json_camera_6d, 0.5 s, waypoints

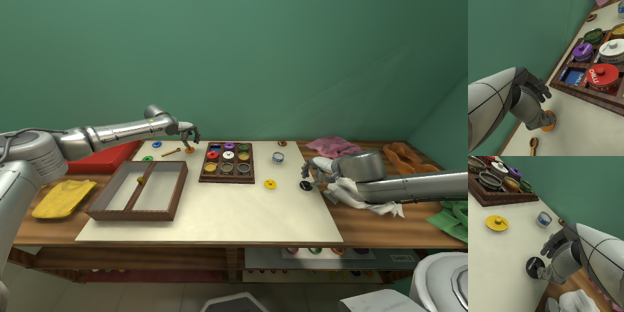R 314 98 648, -2 70 71, -27 -69 68, 28, tips 15 30 133, 25 73 135, 7 75 134, -11 43 70. L -213 -64 799, 4 72 70, -56 59 -58, 33, tips 15 -26 134, 26 -75 135, 6 -75 135, -11 -43 71. Base. Camera 567, 0 -74 -67
{"right": {"position": [0.314, 0.098, 0.648], "rotation": [-0.964, 0.178, -0.199, -0.266, -0.687, 0.676], "gripper": 0.028, "thumb": [0.015, 0.030, 0.133], "index": [0.025, 0.073, 0.135], "middle": [0.007, 0.075, 0.134], "ring": [-0.011, 0.043, 0.070]}, "left": {"position": [-0.213, -0.064, 0.799], "rotation": [0.825, 0.371, -0.426, -0.564, 0.592, -0.576], "gripper": 0.033, "thumb": [0.015, -0.026, 0.134], "index": [0.026, -0.075, 0.135], "middle": [0.006, -0.075, 0.135], "ring": [-0.011, -0.043, 0.071]}, "base": [0.000, 0.000, 0.000]}

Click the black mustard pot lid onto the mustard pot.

{"right": {"position": [0.313, 0.098, 0.648], "rotation": [-0.963, 0.178, -0.200, -0.267, -0.685, 0.678], "gripper": 0.034, "thumb": [0.015, 0.026, 0.135], "index": [0.025, 0.076, 0.135], "middle": [0.007, 0.075, 0.134], "ring": [-0.011, 0.044, 0.071]}, "left": {"position": [-0.245, -0.063, 0.829], "rotation": [0.827, 0.378, -0.417, -0.562, 0.600, -0.570], "gripper": 0.033, "thumb": [0.014, -0.026, 0.134], "index": [0.026, -0.075, 0.135], "middle": [0.006, -0.075, 0.135], "ring": [-0.011, -0.043, 0.071]}, "base": [0.000, 0.000, 0.000]}
